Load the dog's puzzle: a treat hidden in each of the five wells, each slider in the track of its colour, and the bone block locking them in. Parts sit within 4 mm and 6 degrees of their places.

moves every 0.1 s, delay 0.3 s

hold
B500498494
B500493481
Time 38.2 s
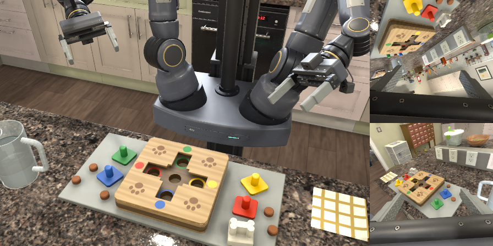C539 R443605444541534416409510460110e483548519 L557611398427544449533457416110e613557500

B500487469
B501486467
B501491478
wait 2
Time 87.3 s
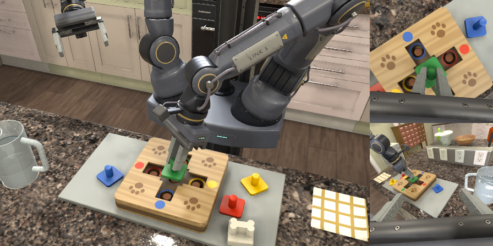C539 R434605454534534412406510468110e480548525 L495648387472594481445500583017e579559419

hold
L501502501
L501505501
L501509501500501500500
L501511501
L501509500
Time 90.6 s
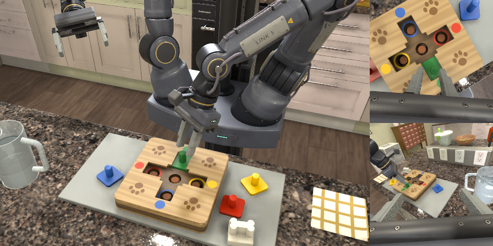C539 R434605454534534412406510468110e480548525 L503647399473594479439500579035e584553429

L550503487500480500500
L548503487500481499500
L542503489501484499500
L535504491501487499500
L527504493500490499500
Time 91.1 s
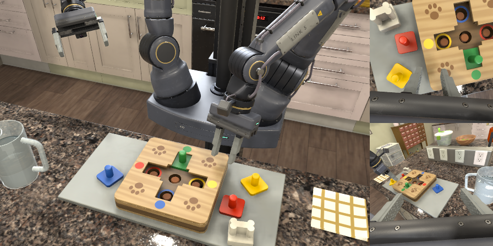C539 R434605454534534412406510468110e480548525 L527648392481594473417499555035e595551441

L519504494500493499500
L511504496500496500500
L506503498
hold
hold
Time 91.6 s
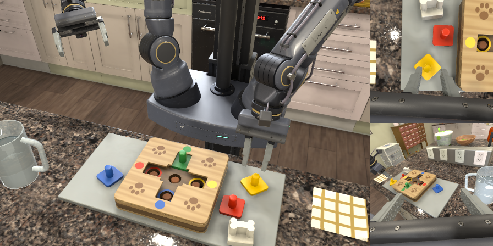C539 R434605454534534412406510468110e480548525 L544650388489595471407500536035e599550447

hold
hold
hold
L499500501
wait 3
L500506499
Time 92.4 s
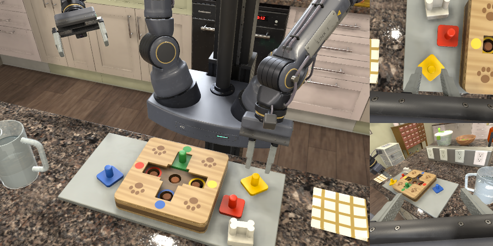C539 R434605454534534412406510468110e480548525 L545651387489595470406500535035e599550447

L500512498
L499516498
L499516498
L500514499
L500510499
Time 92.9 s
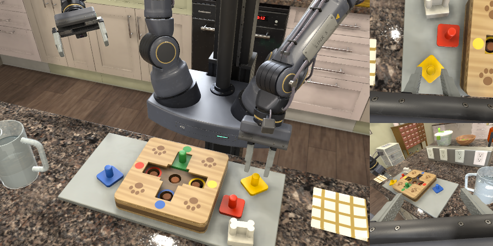C539 R434605454534534412406510468110e480548525 L545654386489595471406500535035e598550445

hold
hold
hold
L501500501500500500465
hold
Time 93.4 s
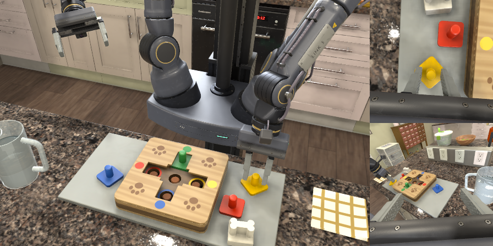C539 R434605454534534412406510468110e480548525 L545660386489595471406500535035e596551439

hold
hold
hold
hold
L500494500
L500484500500502500500
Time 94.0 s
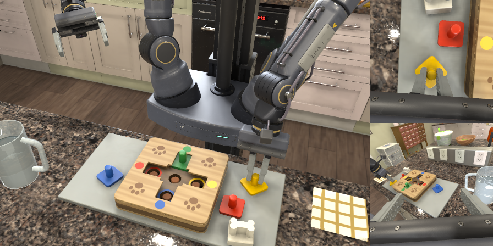C539 R434605454534534412406510468110e480548525 L545660386489595471406500535017e596551440

L497477501500505500500
L493477501500508500500
L482480501500512500500
L468486501500516500500
L456491501500519500500
L452495501500520500500
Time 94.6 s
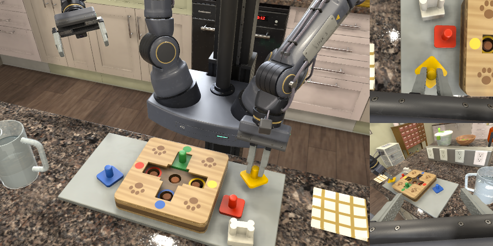C539 R434605454534534412406510468110e480548525 L543652386487595471409500541017e598551445

L451497502500520500500e484508469
L452497502500520500500
L454498501500519501500
L454498501500519501500
L461499502500517501500
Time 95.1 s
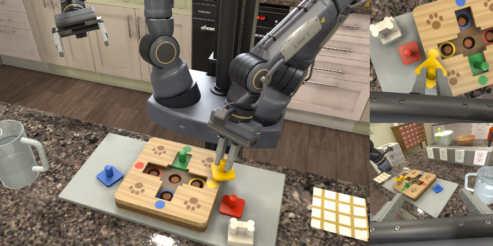C539 R434605454534534412406510468110e480548525 L522648386479595477427500568017e592553434

L467499502500514500500
L476501501499510500500
L485502501499505501500
L492502501500502501500
L497501501
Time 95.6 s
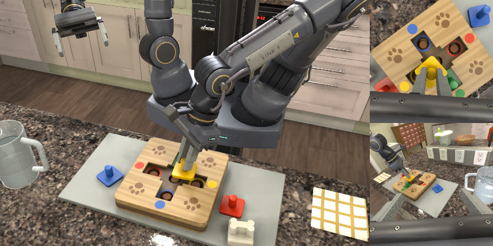C539 R434605454534534412406510468110e481548525 L500647386473595485452500588017e582558420

hold
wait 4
L502499501
hold
hold
hold
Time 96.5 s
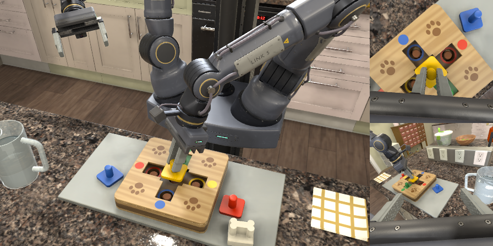C539 R434605454534534412406510468110e480548525 L495648386472595487456500590017e579560418

L500502501
L500505501
L501510501
L501512501
L501510501
L501506500
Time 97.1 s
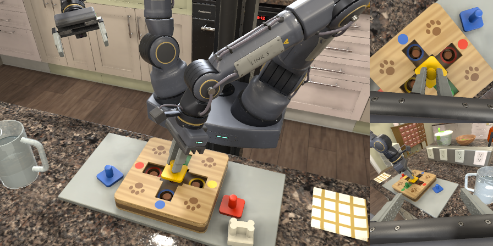C539 R434605454534534412406510468110e480548525 L495649387472595486456500590017e578560417

L500503500
L501501501
L506500499
L512499497
L517499495
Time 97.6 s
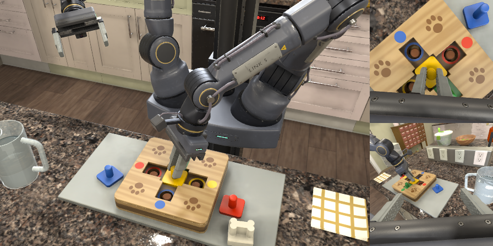C539 R434605454534534412406510468110e480548525 L495654386472595487456500590017e577561416

L520499494
L521500494
L520499495
L517499496
L512499496500500500513
